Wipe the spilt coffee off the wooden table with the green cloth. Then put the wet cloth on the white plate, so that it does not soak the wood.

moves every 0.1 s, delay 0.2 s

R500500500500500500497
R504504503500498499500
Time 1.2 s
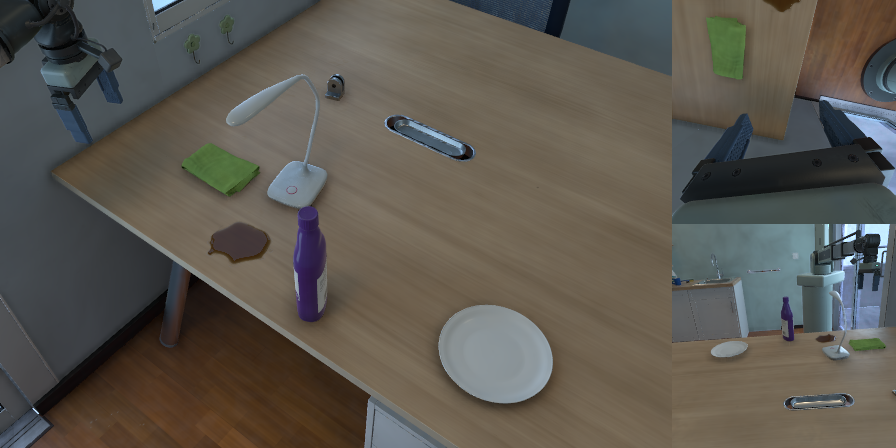C547 R399666461507600504474506404094e382612438

R510509507501495498493
R516514511502491497500
R520516514503488496496
R521516515503486494500
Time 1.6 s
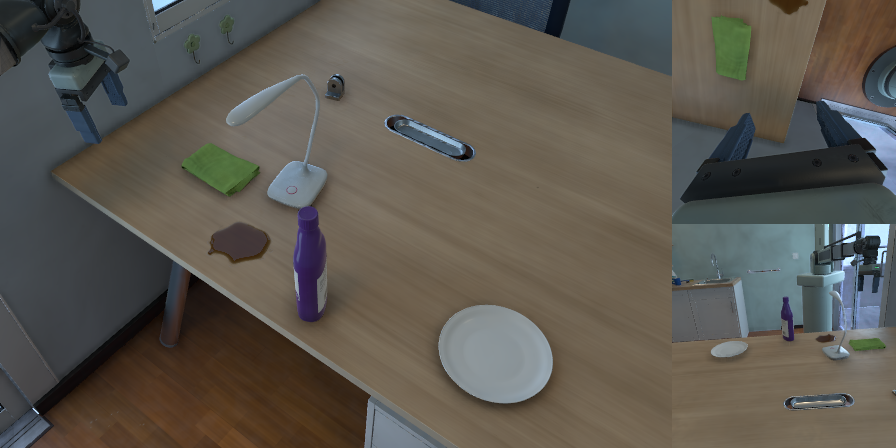C547 R402669463509599505479507402087e384614438

R520517515503485493497
R518516514503485493500
R518515514503484492497
R518515513503484492500
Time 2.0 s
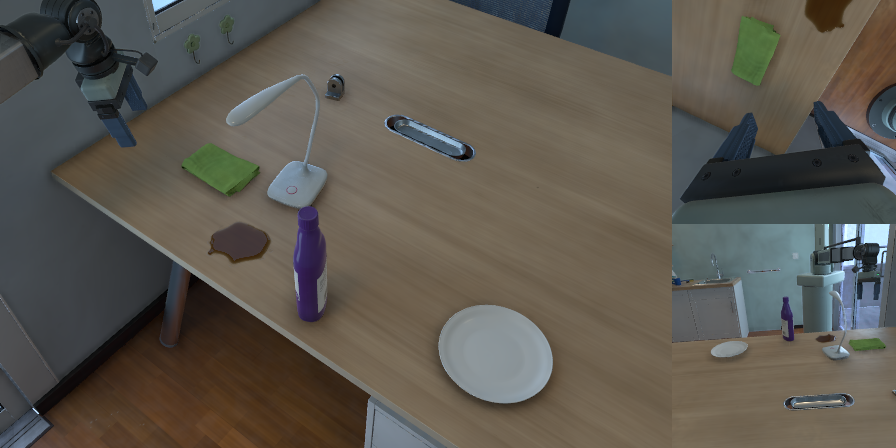C547 R410677470515598512501512401080e388621441

R517514513503485492497
R516514513502485491500
R516515513501485491496
R516514512501485492500
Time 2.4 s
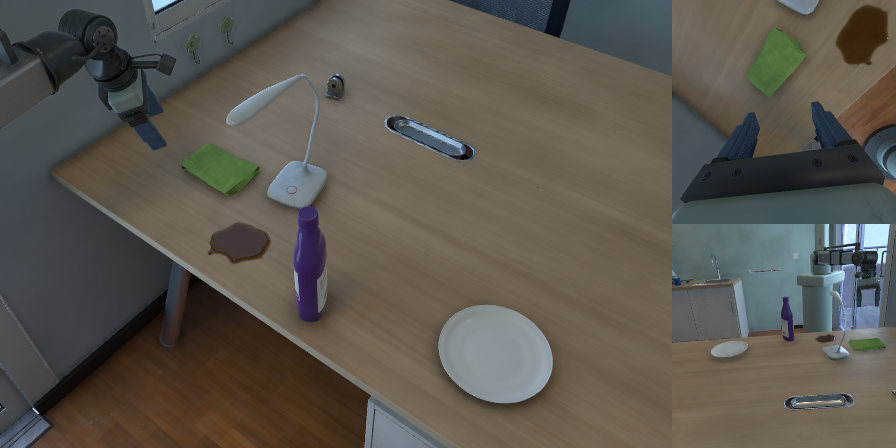C547 R418683476523595521526515405074e391628442

R517515513501485491500
R517516513501485490500
R517517514500485490500
R519518514499486491500
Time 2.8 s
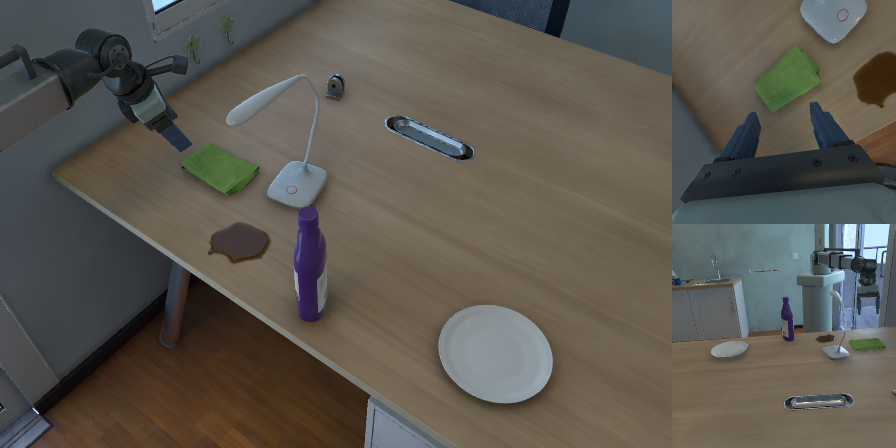C547 R424689481529592527546511412070e394636444

R520520515499487491500
R519520514499490493500
R517519512
R512513508499499499500
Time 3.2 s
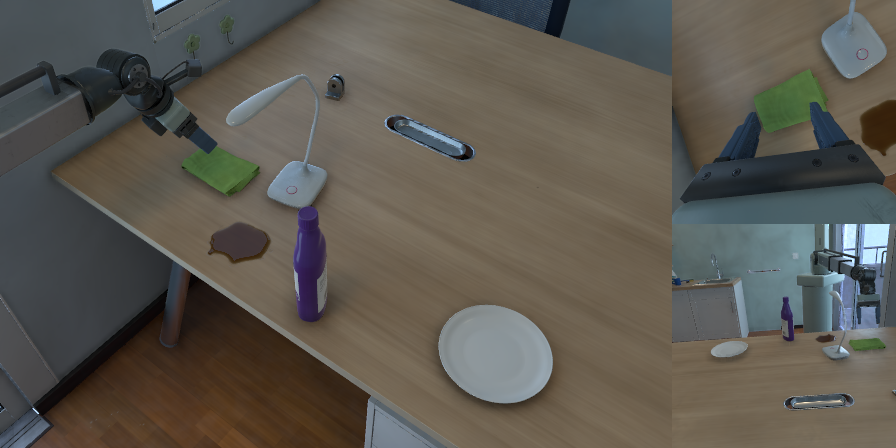C547 R433698488536587534567502426070e399645447

hold
hold
hold
R500500500
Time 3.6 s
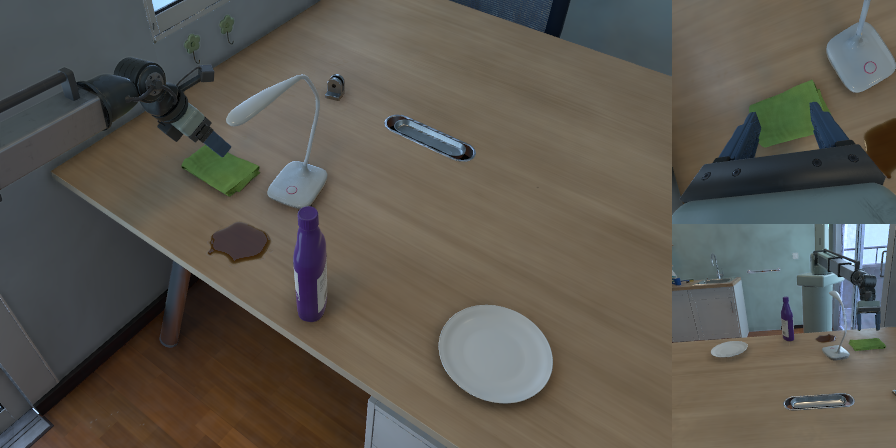C547 R437703491537586534569500427070e403651451

R501502501
R504510503
R506519504
R506524503
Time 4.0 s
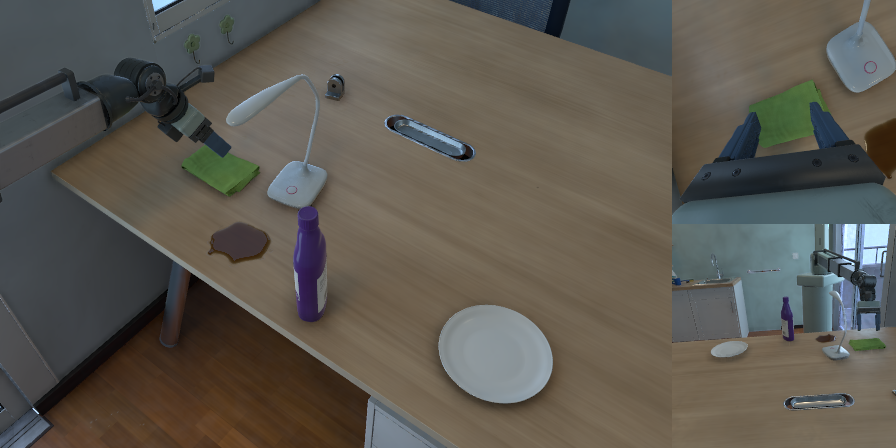C547 R438703491537586534569500427070e403651451

R504525501
R502521500
R500516500
R500513500
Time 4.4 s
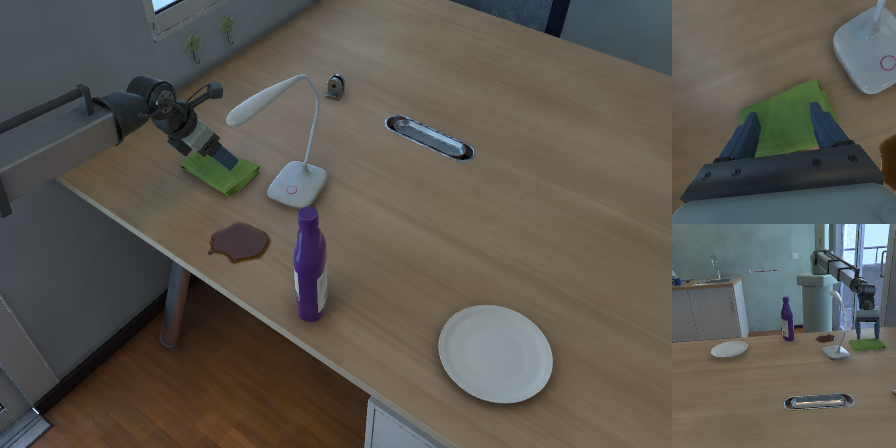C547 R440713492537586534569500427070e405659452

R500511500
R500507500
R500503500500500500497
R500503500500500501490
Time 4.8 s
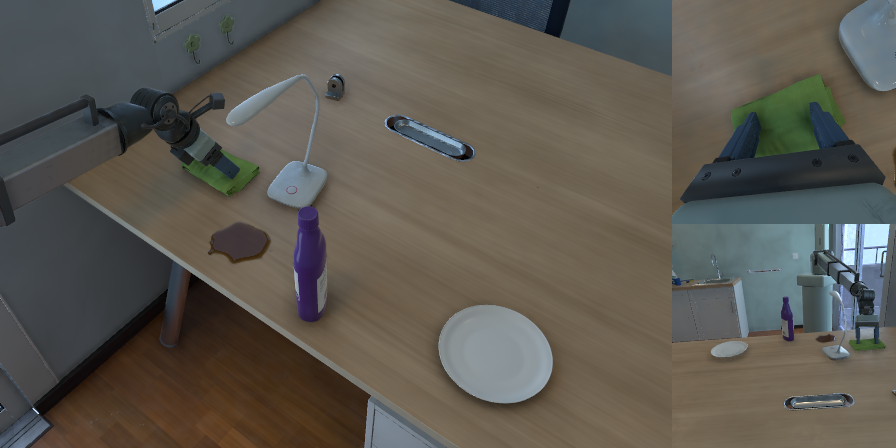C547 R440719493537586534569500427070e405665452

R500503500500500501490
R500502500500500500490
R500502500500500500490
R500503500499500500490
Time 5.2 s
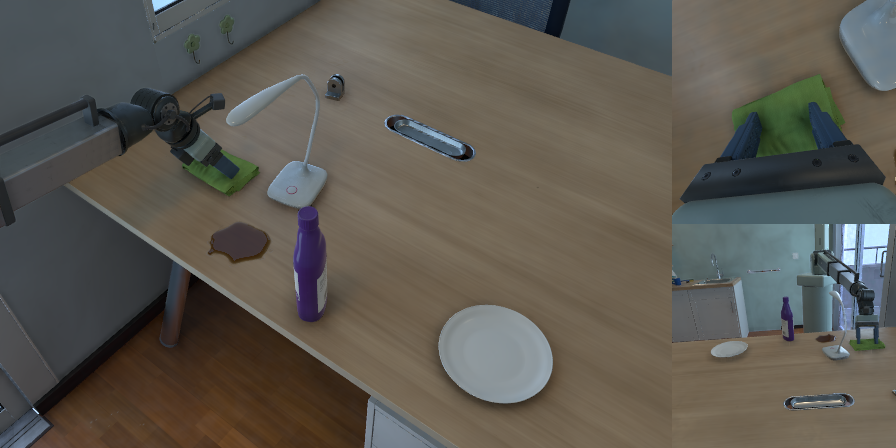C547 R440719493536586535569500427067e405665452

R500503500499500500490
R500502500500500500490
R500503500500500500490
R500503500500500501490
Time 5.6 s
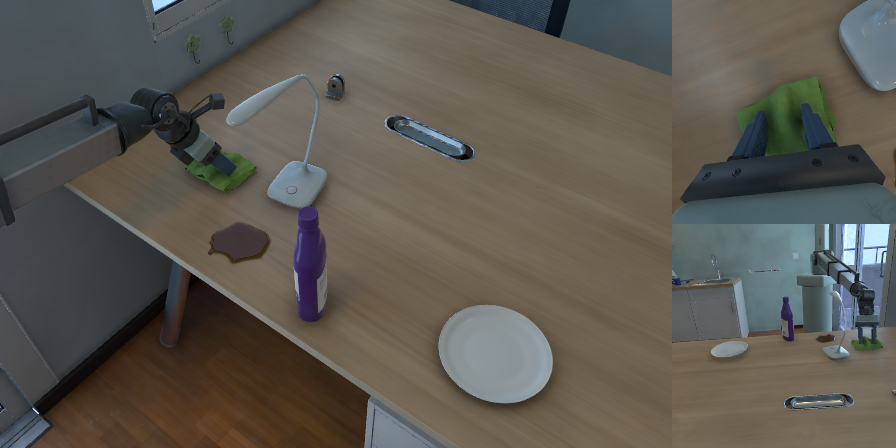C547 R440719493537586535569500427044e405665452

R500502500500500501490
R500503500499500500490
R500503500499500500490
R500503500500500500490
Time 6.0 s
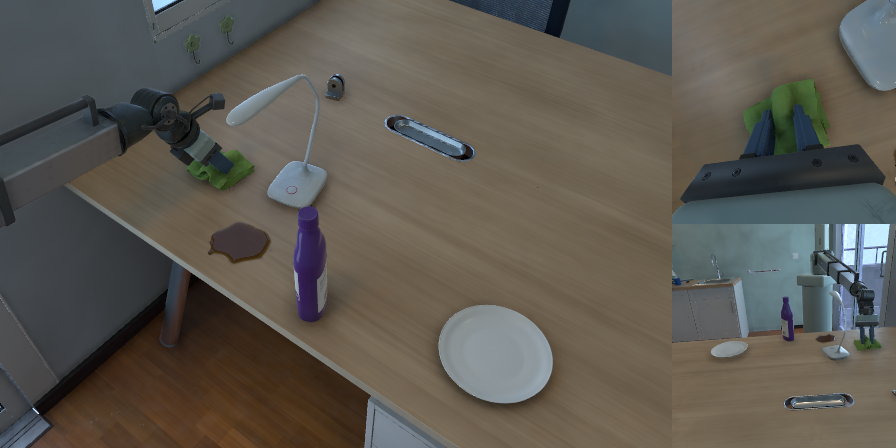C547 R440719493536586535569500427025e405665452

R500503500500500500490
R500503500500501500492
R500503500500501501492
R500503500499500501493
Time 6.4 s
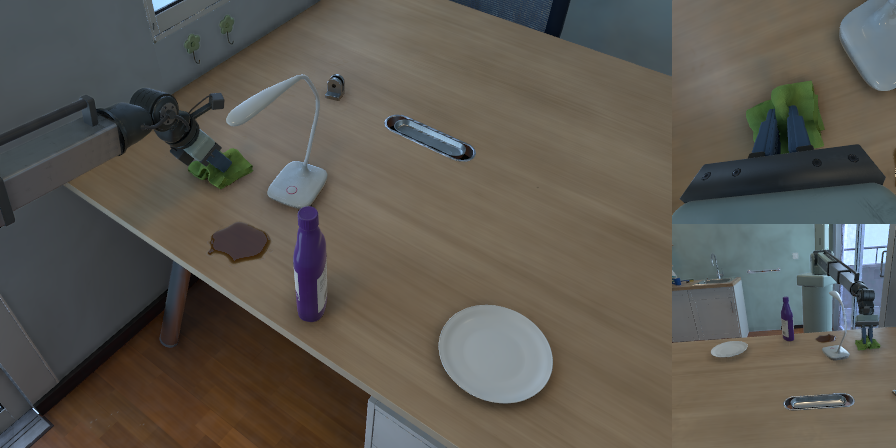C547 R440719493537586535569500427014e405665452

R500503500499500500493
R500503500500500500493
hold
hold
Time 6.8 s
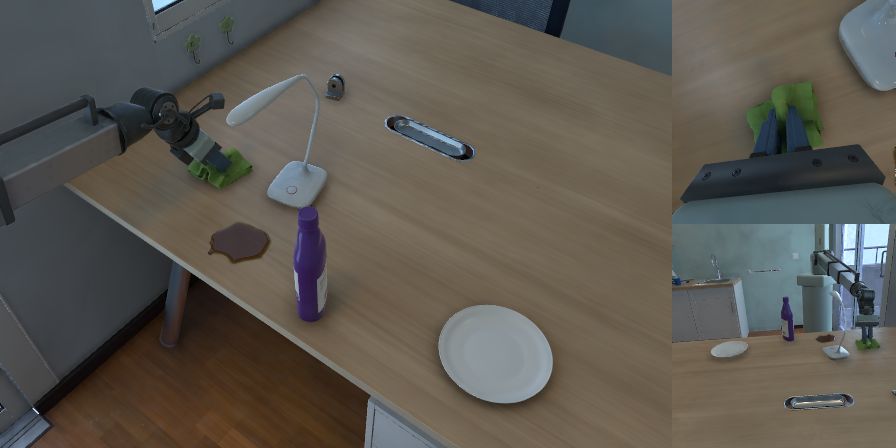C547 R440719493537586534568500427014e405665452

hold
hold
R498494494
R495484488
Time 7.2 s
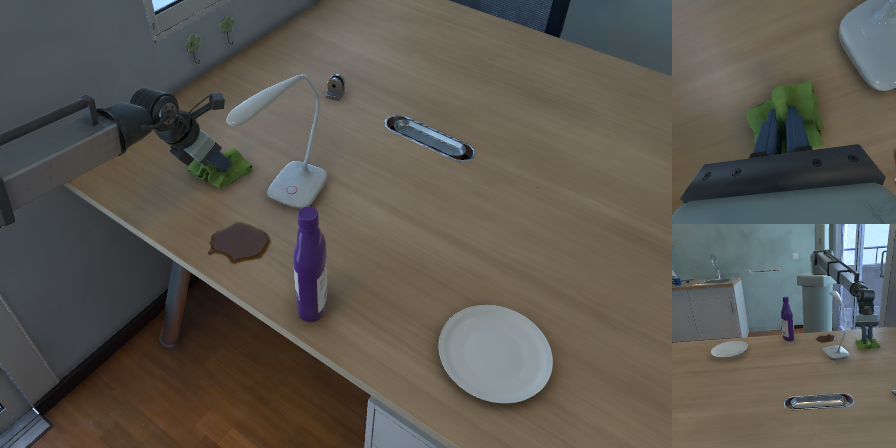C547 R440719493537586535569500427014e405665452

R492473479499501500500
R490466473
R488465466499501501500
R487469460499502501500
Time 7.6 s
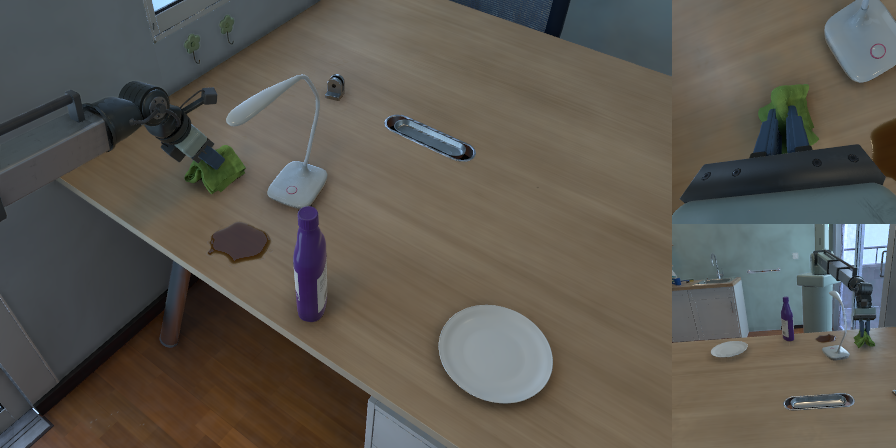C547 R437710486537587534568500427013e403659447

R487476456
R488482452499503501500
R494488450499504501500
R501493449500505500500
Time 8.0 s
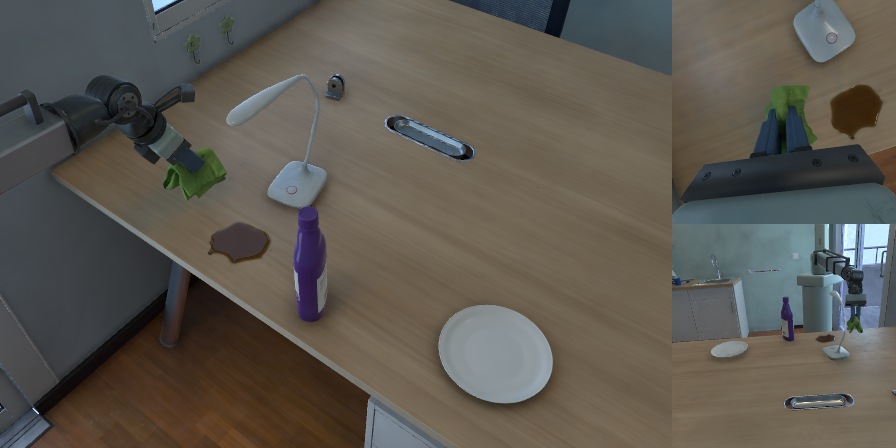C547 R432698467536587532566500425013e397646431

R510499449500506500500
R519504452499507500500
R529512459499507500500
R536518471499507500500
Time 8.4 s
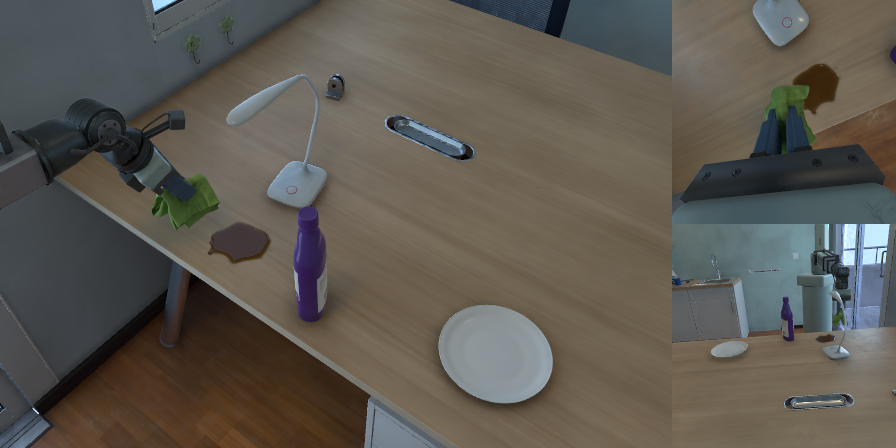C547 R434695445538588529560500420013e396643411

R541525484500506500500
R540531496500505499500
R534534508500503499500
R526533516
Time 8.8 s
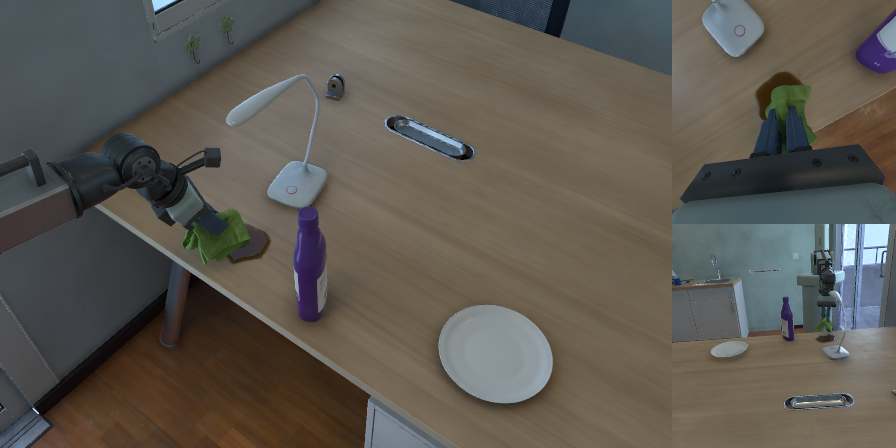C547 R450704435540588526553500415013e407649402

R516526518
R508519514
R503510508
hold
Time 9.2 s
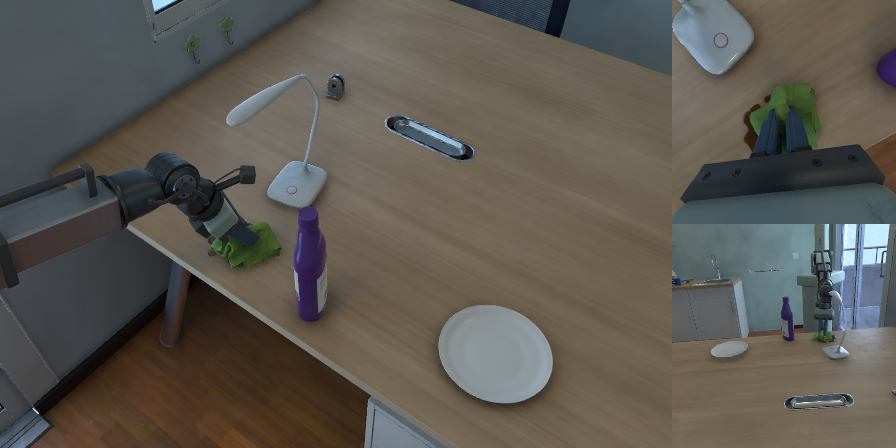C547 R460718441541588525552500414013e418662409

hold
hold
hold
hold
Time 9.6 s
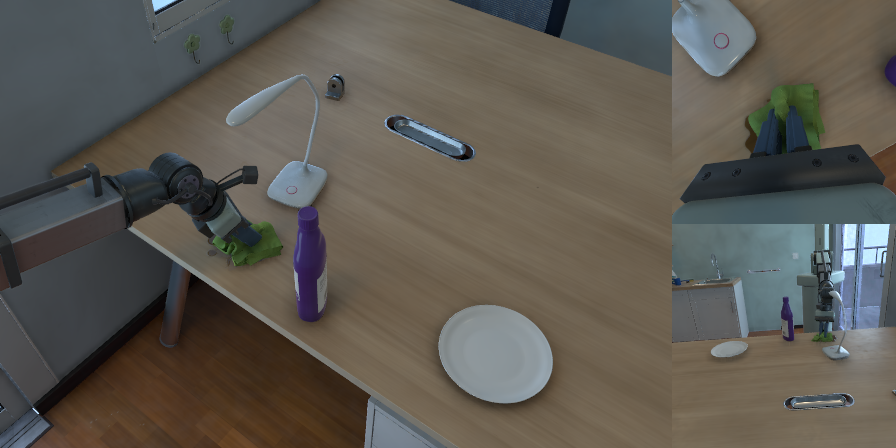C547 R460718442542588525552500414013e419664410

hold
hold
hold
R498502492
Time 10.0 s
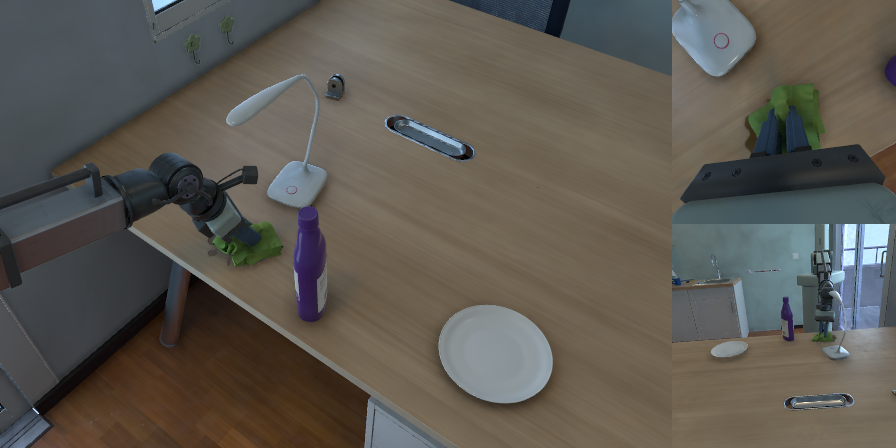C547 R460718442542588525552500414013e419664410

R494502484
R486502484
R478502491
R474502500499498501500
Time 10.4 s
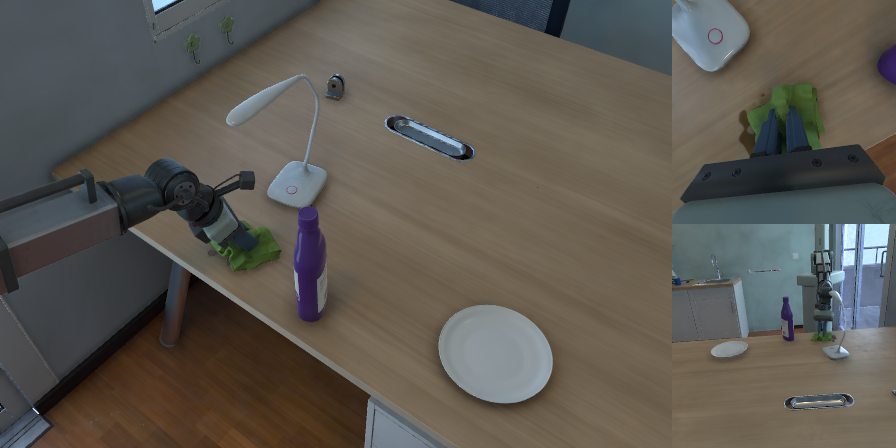C547 R459718438542587525552500414013e418664407

R474502508499497501500
R478503517500496501500
R485502524500496501500
R499502526
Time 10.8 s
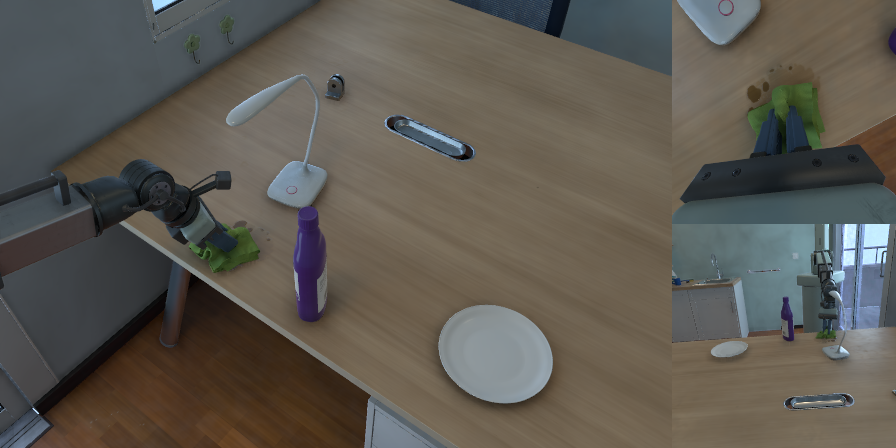C547 R449718439541588526554499416013e409663406

R513502524501500500500
R524502515
R531502507500502499500
R533502497500504499500
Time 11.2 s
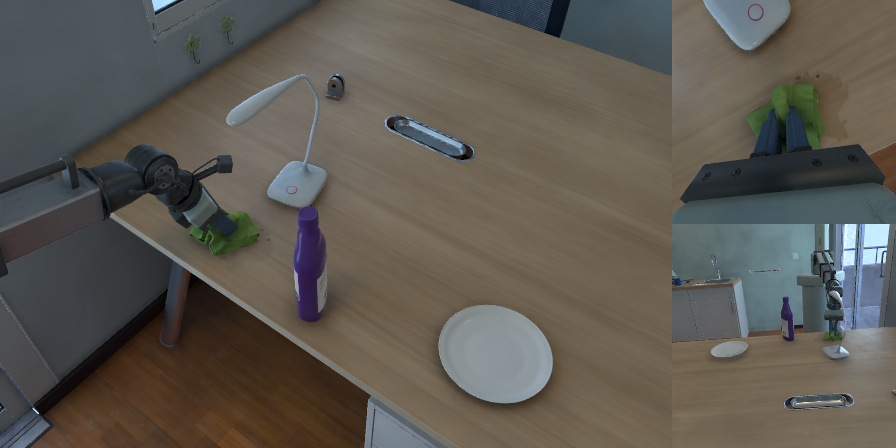C547 R450718449540588527557500418013e410663414

R532502489500504500500
R527502481500504500500
R522502475500505500500
R512502470499504500500
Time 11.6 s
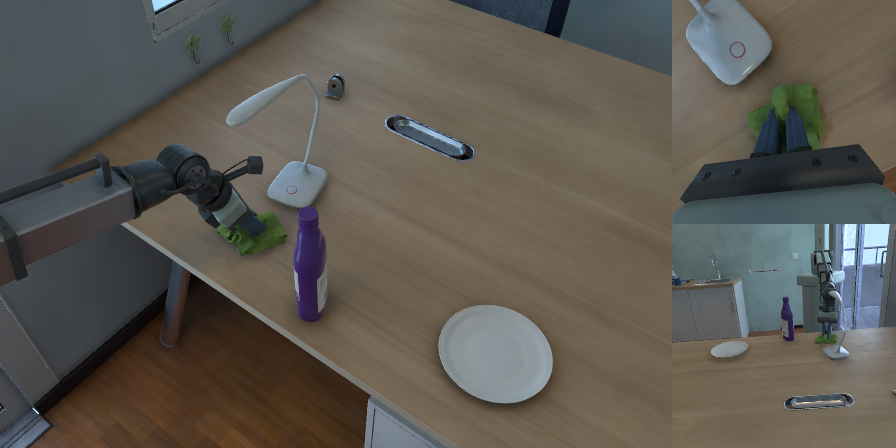C547 R463718447541587526553501415013e421664416

R502502468499503500500
R489502471
R478502478
R471502486499500501500
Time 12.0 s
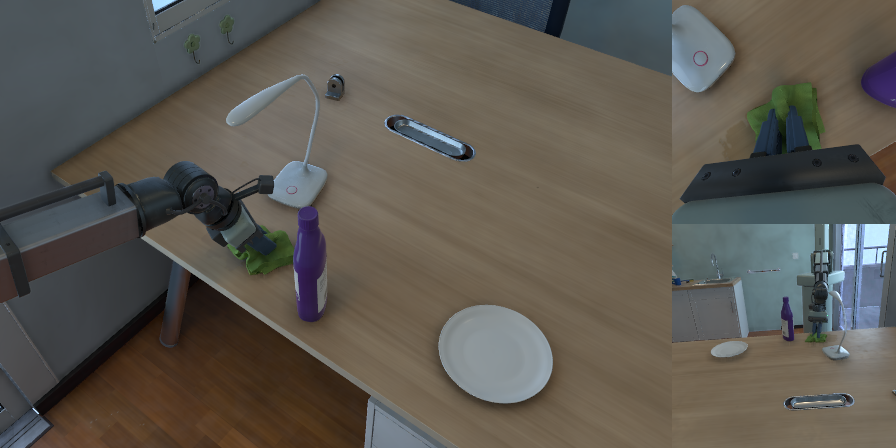C547 R467718435542587524549501413013e425664406

R467502494499498501500
R466503502499497501500
R467502508499497501500
R471502515500496501500
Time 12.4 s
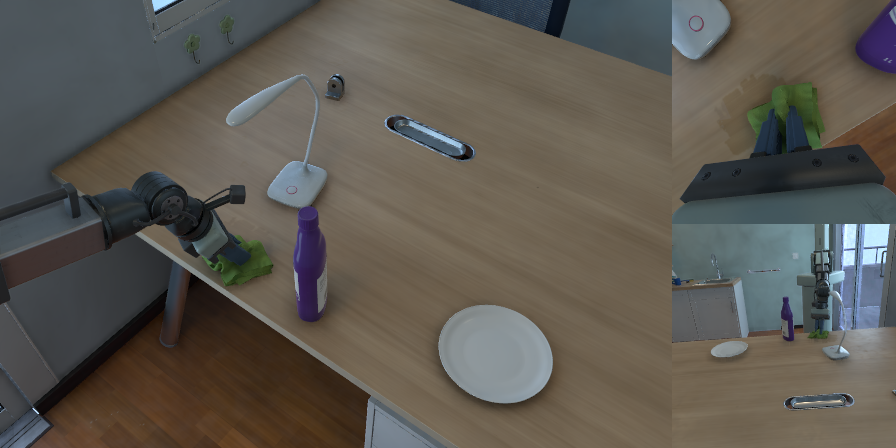C547 R455718431542587524551500414013e415663400

R473502521500495501500
R479502526500496501500
R486502530500496501500
R499502530501497500500
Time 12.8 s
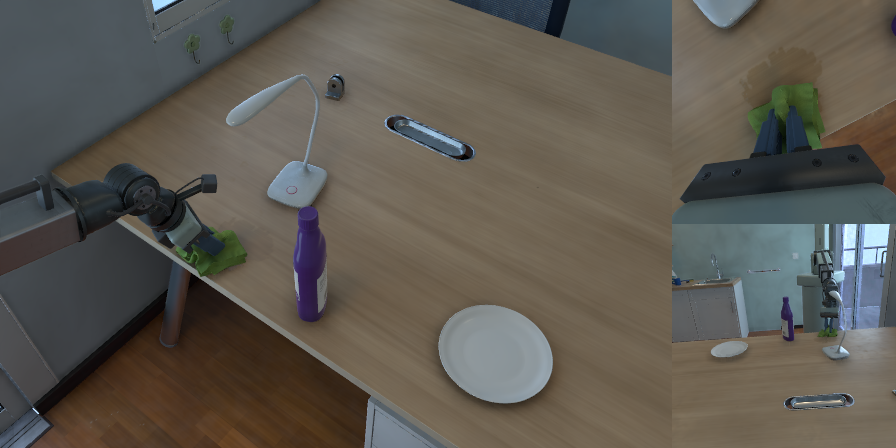C547 R443718438540588526556499417013e404663403

R510502529
R521502522
R528502515500501500500
R532502506500502500500
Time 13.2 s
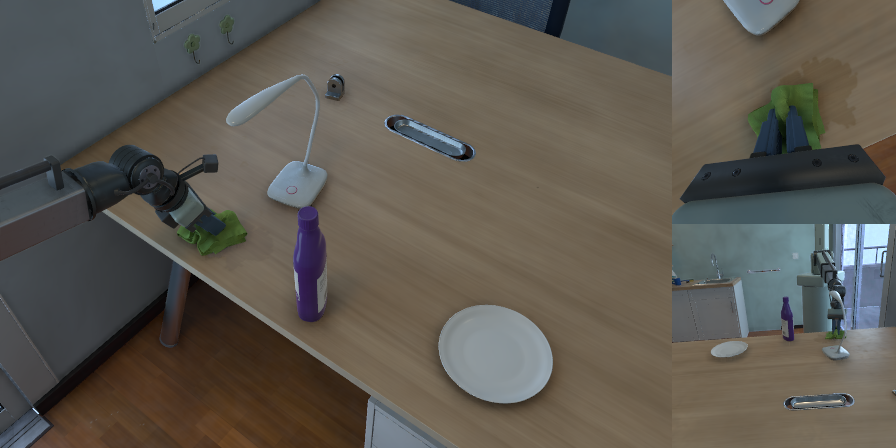C547 R444718450539588528558500419013e404663414

R533502499500503499500
R533502492500504499500
R530502487500504499500
R527502481500504500500
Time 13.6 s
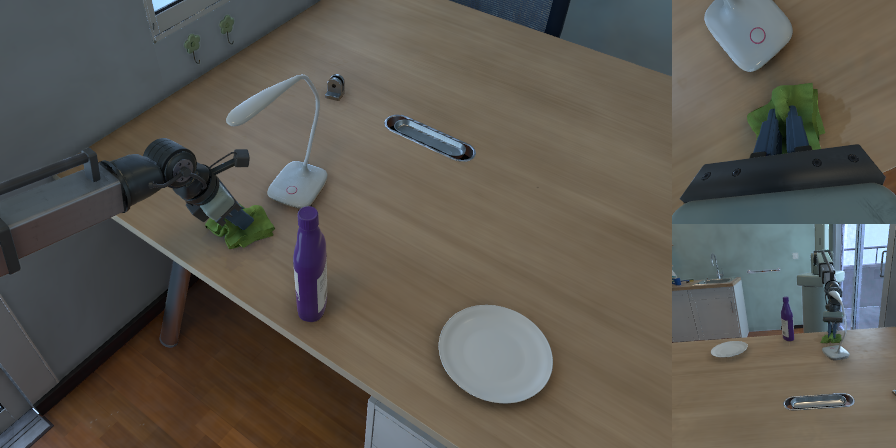C547 R457718452540587527556500417013e416664419

R523500476500505500500
R511490474
R498477476499502500500
R491464476499502500500
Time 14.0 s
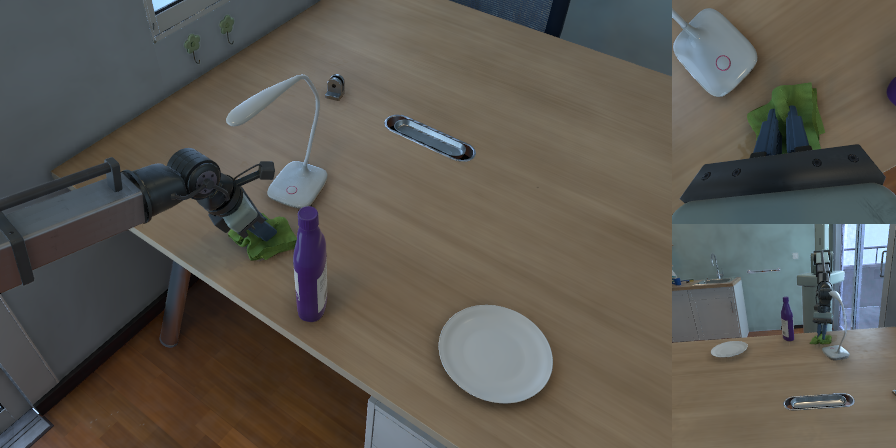C547 R468718444542587525551501414013e425664413

R490456477499502500500
R492452478500502500500
R495453480500502500500
R498461486500502500500
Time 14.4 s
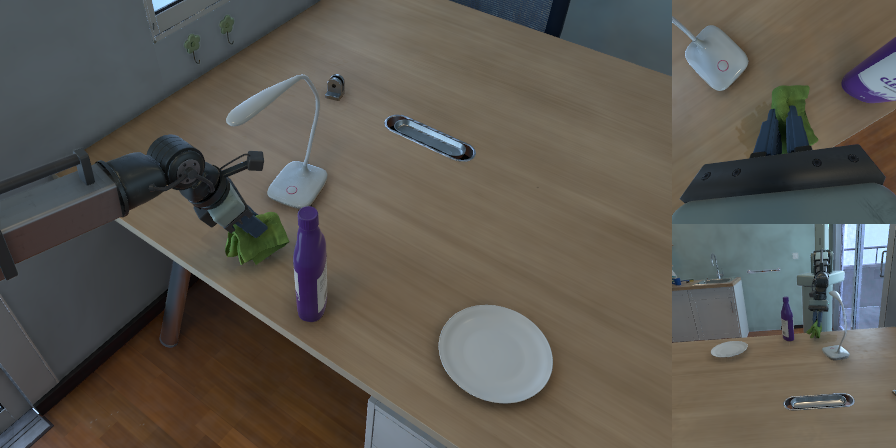C547 R464702434542587523549500413013e422651405

R501469491
R502482495500501500500
R501494499
hold
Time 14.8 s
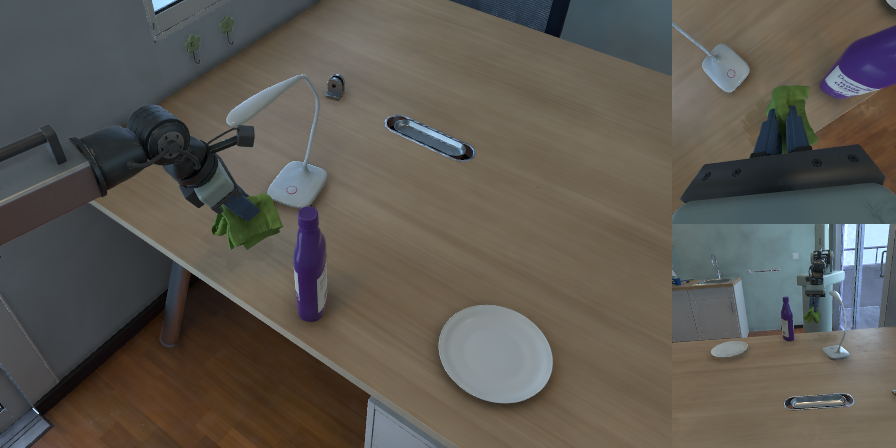C547 R464685428543587523547500412013e420636399

hold
hold
R500500500500501500500
hold
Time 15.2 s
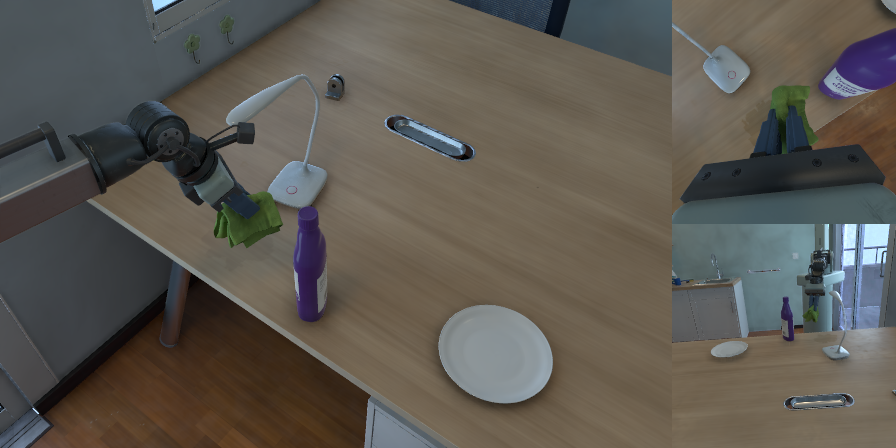C547 R464685428543587523547500412013e421634398

hold
hold
hold
hold
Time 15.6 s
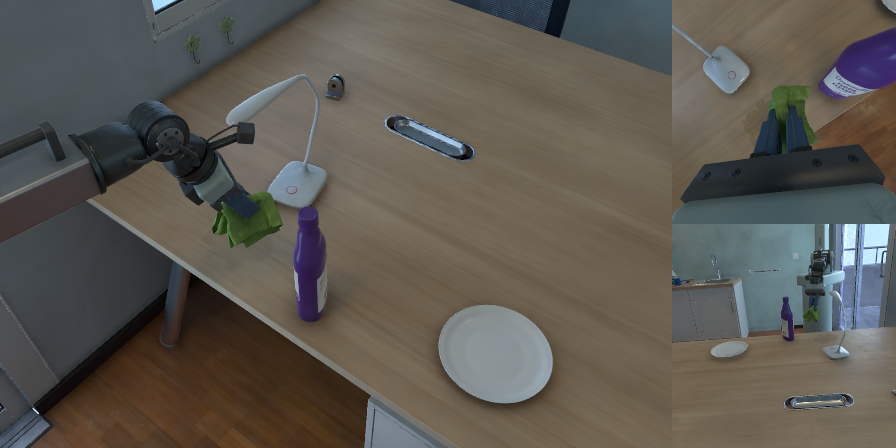C547 R464685428543587523547500411013e421634399

hold
R503486499
R507472499500501500500
R516463503
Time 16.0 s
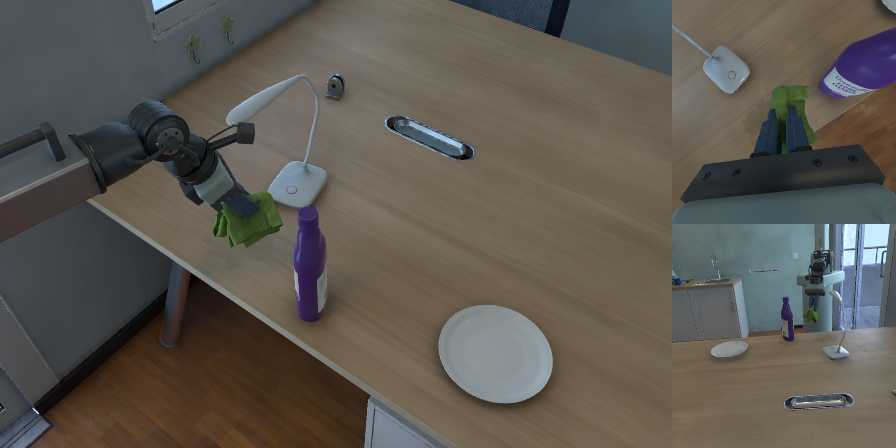C547 R464684428543587523547500411013e421634399

R525461511500501500500
R533468518500502499500
R541476522
R546486521500502499500
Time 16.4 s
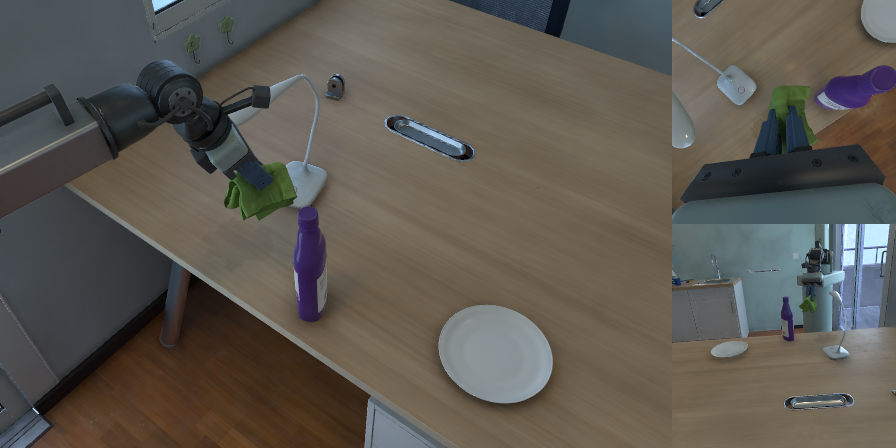C547 R472668431543587522546500411013e427622401

R550494517501502499500
R552501508501503498500
R552505500500504498500
R552508491500505499500
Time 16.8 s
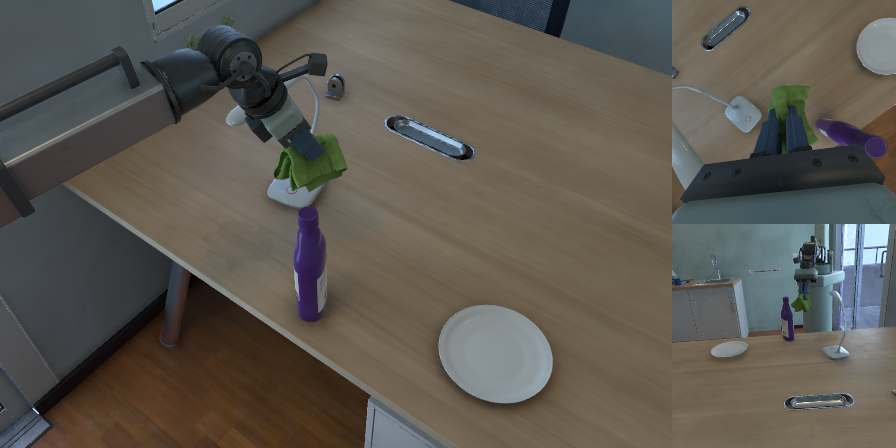C547 R493663439545587522543500410013e445616411

R549510484501505499500
R548512477500506499500
R543512472500506499500
R540514467500506499500
